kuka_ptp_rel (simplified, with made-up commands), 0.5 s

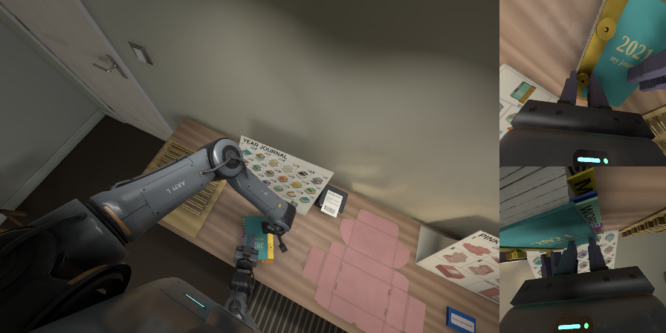R joints -21 8 -64 78 46 -5 10, 226 35 79, 78 25 -58, -30 95 0, 24. L joints 66 -7 -132 77 -48 -15 -144, 306 -30 86, 0 0 -100, -62 78 0, 23. Torso joints 755. Base. Head 29 68. Camera 210 27 982, 33 18 -93, 48 -88 0

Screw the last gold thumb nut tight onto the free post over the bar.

L: PTP_REL {A1 -0.21, A2 0.13, A3 0.31, A4 -0.13, A5 -0.17, A6 -0.23, A7 0.75}
L: GRIP(37.8)
